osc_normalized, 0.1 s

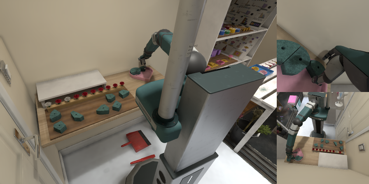R 795 -186 57, 1 -15 -99, 100 -7 2, 46, tips 15 5 124, 15 88 125, 6 43 74. Base. Camera -331 417 734, 70 -36 -61, -41 -91 6

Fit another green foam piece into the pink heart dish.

[-0.003, 0.006, 0.073, 0.000, 0.000, 0.000, 0.05, 0.000, 0.000, 0.000, 0.000, 0.000, 0.000, 0.000, 0.000, 0.000, 0.000, 0.000, 0.000]
